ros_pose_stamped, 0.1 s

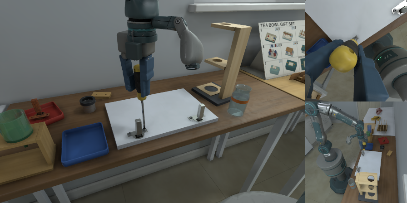R 446 27 160, 0 0 -100, -88 -48 0, 30. Base. Camera 88 210 378, 73 -43 -53, -50 -86 1
pose: {position: {x: 0.4463, y: 0.0272, z: 0.1596}, orientation: {x: 0.861, y: -0.509, z: 0.001, w: 0.001}}
gripper: {position: 0.0295}
base: {forward: 0.0000, left: 0.0000, turn_left: 0.000}

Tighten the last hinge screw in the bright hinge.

pose: {position: {x: 0.4461, y: 0.0269, z: 0.1547}, orientation: {x: 0.828, y: -0.560, z: 0.001, w: 0.001}}
gripper: {position: 0.0204}
base: {forward: 0.0001, left: -0.0002, turn_left: 0.000}
